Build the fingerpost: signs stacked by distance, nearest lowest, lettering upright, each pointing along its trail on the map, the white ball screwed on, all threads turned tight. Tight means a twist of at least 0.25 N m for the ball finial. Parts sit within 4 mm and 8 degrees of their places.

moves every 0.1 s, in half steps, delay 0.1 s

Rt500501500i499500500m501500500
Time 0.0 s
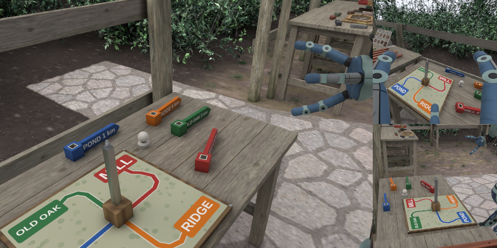C532 R561556386402508518520538590142t500418647i571541647m429541647e577491330

R497506499501498496500t500512500i490494500m510494500
R496514499503494490500
R493528498506490481500t500511500i491495500m509495500
R489546498511484471500t500507499i491495499m509495499
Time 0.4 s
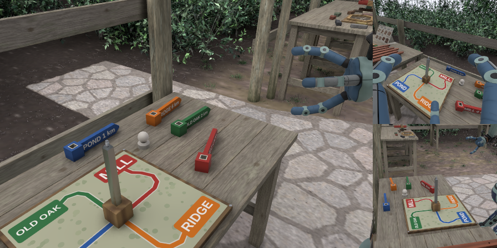C532 R560560386402516514519534592124t500430647i561535647m439535647e577491330

R488560496516476460500t500506500i491495500m509495500
R490572497520468450500t500505500i491495500m509495500
R497576503527464446500t500506500i490494500m510494500
R503574508533458444500t500507500i490494500m510494500
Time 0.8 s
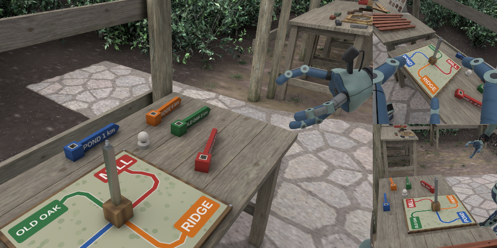C532 R558576385412548498505514599104t500437647i551529647m449529647e576491330

R510566516535456445500t500508500i490494500m510494500
R516558526541454447500t500508500i490494500m510494500
R521548539545450448500t500508500i490494500m510494500
R521536552548446449500t500508500i496498500m504498500
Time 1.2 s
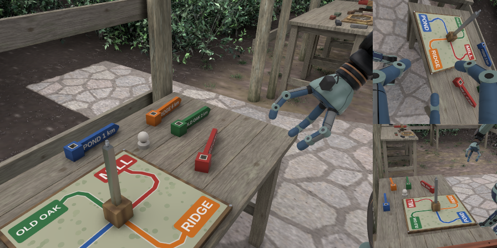C532 R562590391441580491470488595079t500447647i539522647m461522647e574491329

R514522563549444453500t500508500i496498500m504498500
R509510573550444456500t500511500
R499494581553444460500t500507499i489493497m511493497
R487480588554442461500t500505500i499499500m501499500
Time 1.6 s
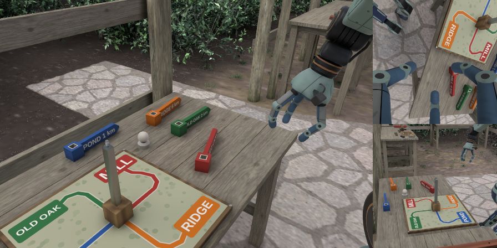C532 R565593408473596507427474564064t500458647i534520647m466520647e574491327

R476468592555442463500t500508499i491495498m509495498
R465458591554444466500t500501500i504503501m496503501
R461456576546452473500
R463458562539460478500
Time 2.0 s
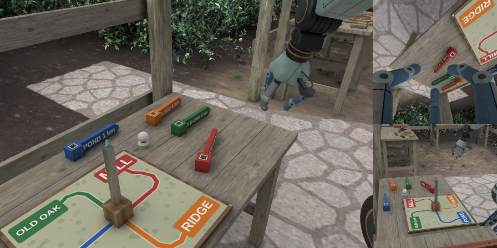C532 R558585428488592536403481517059t500461646i532519646m468519646e574491326

R471468544528472484500
R480480526518482491500
R490490514511492496500
R497496503
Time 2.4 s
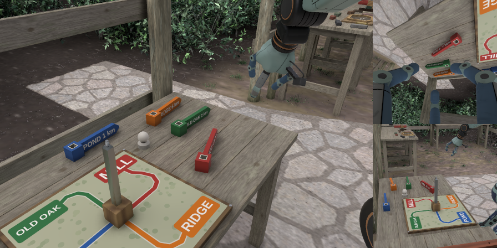C532 R554579435490587549401489500064t500460646i534520646m466520646e574491326

hold
R500500500
hold
B502498501
B505495504
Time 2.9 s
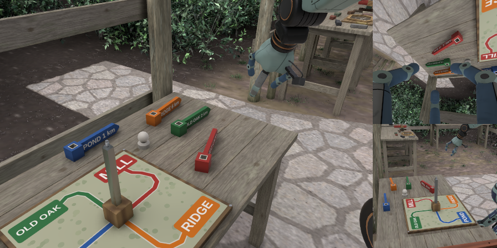C532 R554579435490586549401488500064t500460646i534520646m466520646e574491326

B511490508
B517484512
B522479516
B526475519
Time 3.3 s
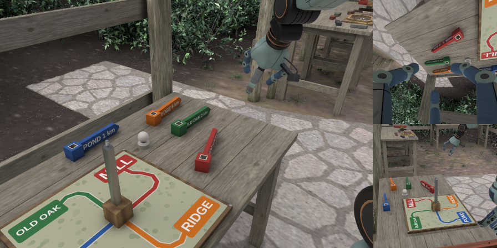C532 R551579444488586549401488497064t500460646i534520646m466520646e575491335

B529471521
B532468523
B535467525
B536466526
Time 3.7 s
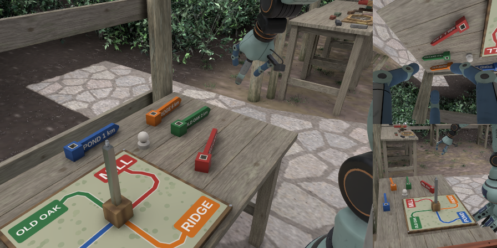C532 R545579461485586548401488490064t500460646i534520646m466520646e576491354

B537466526
B536466526
B535467525
B532469523
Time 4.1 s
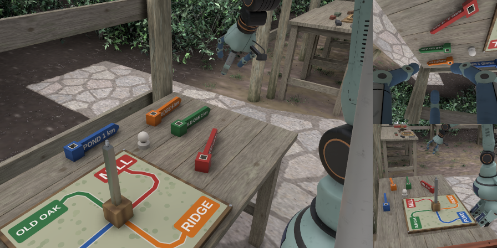C532 R535579480481587546402488482064t500460646i534520646m466520646e576491376

B529472521
B526475519
B521479515
B517484512
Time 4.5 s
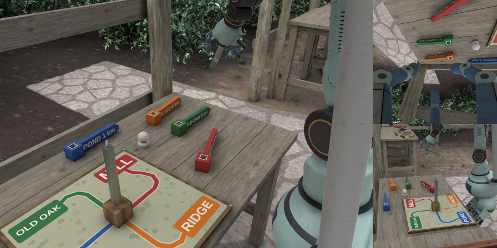C532 R528579494478587545404488476064t500460646i534520646m466520646e574491392

B512489509
B506494505
hold
hold
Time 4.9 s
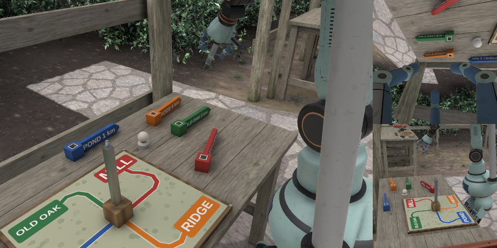C532 R526579497478587545404488474064t500460646i534520646m466520646e574491397

hold
hold
hold
R489506500
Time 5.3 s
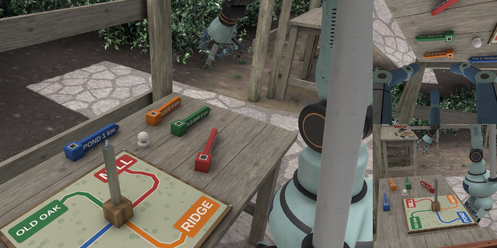C532 R526579497478587545404488474064t500460646i534520646m466520646e574491396

R475514496498498501500
R456526497498492501500
R439536494497486499500
R421548492501474496500
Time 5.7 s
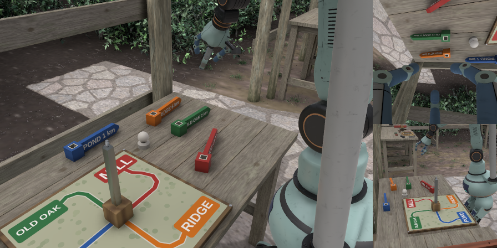C532 R517584496476587542406488469064t500460646i534520646m466520646e571492402

R405556490504462492500
R399560490508452487500
R395562491513442483500
R395562491515434484500
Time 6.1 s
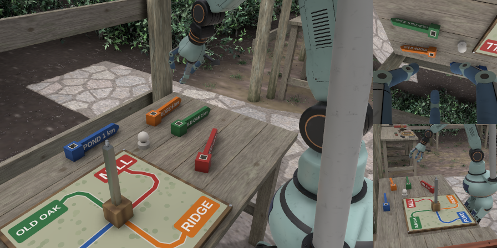C532 R495597494471588538421500438064t500460646i534520646m466520646e560497413

R393562492519430482500
R395562493521432482500
R397562492523432481500
R393564492525430480500
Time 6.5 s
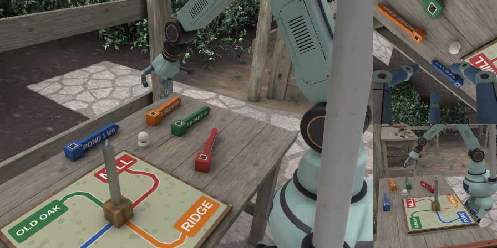C532 R471611493466588534464521409064t500460646i534520646m466520646e545506423

R394564494526430482500
R394566494526430484500
R395564493526432484500
R395564493528434484500
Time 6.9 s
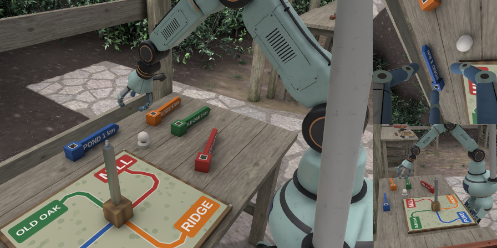C532 R448626491461587531517539410064t500460646i534520646m466520646e529521429

R396564495531436485500
R396564495532442489500
R401562495530450494500
R415554494526460495500
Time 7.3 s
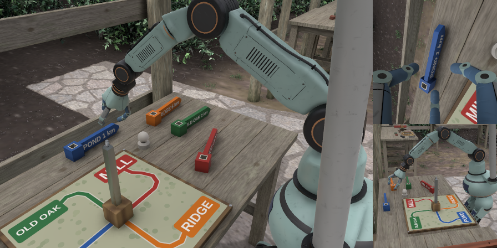C532 R425640490457584532556553436064t500460646i534520646m466520647e514539432

R430544495522470496500
R453528498515482501500
R470518498
R485508499503498503500
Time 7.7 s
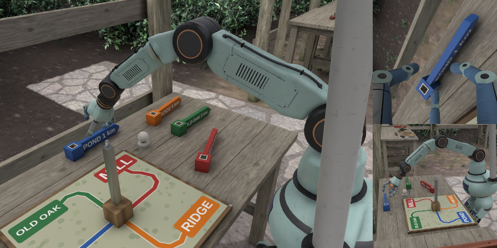C532 R414647489453581534565558452064t500460646i534520646m466520646e508551431

R496502501503498501500
hold
hold
R499508503
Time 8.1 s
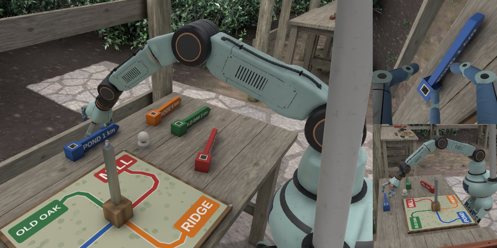C532 R413647490452581535566559453064t500460646i534520646m466520646e508551431

R497516503
R494528506
R493540509
R494548508498500501500
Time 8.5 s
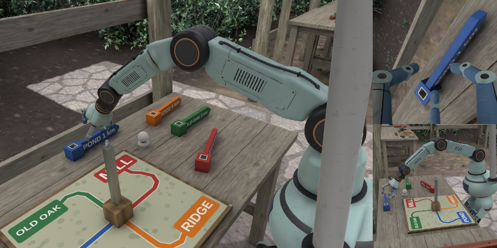C532 R412653491453581535566559453064t500460646i534520646m466520646e506557433

R495550504
R497544503
R496534501
R496522501
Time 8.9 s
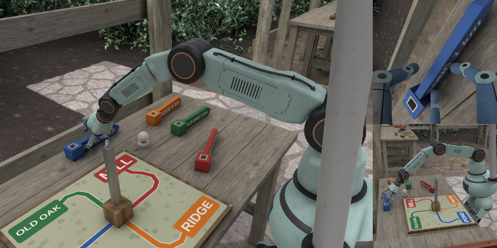C532 R411662492452581534565559452064t500460646i534520646m466520646e505565434

R496512501
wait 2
R500500500
hold
Rt500509500i495497500m505497500
Rt500508504
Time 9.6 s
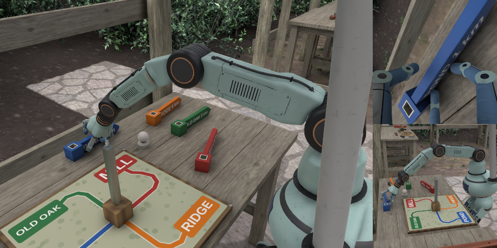C532 R411664492452581534565559452064t500460646i534520646m466520646e504567434

Rt500513502
Rt500515500
Rt500519496
Rt500519495
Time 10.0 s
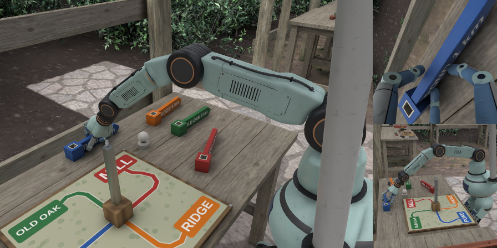C532 R411664492452581534565559452046t500476648i529517646m470517646e504567434

Rt500519494
Rt500517495i500497500m500497500
Rt500516495i500494500m500494500
Rt500516496i500491500m500491500
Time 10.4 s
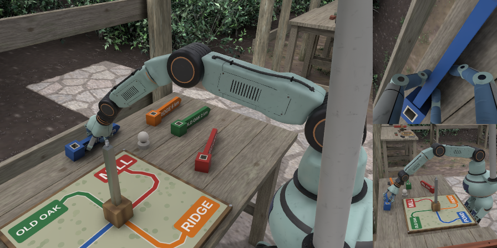C532 R411663492452581534565559452040t500487647i529520647m471520647e504567434

Rt500517494i500488500m499488500
Rt500518493i500485499m499485500
hold
hold
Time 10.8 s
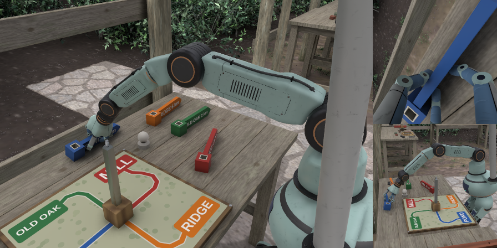C532 R411663492452581534566558452039t500488649i529519648m471519648e504567434

R499502503
R499494503
R499480498499504503500
R501464491492510503500
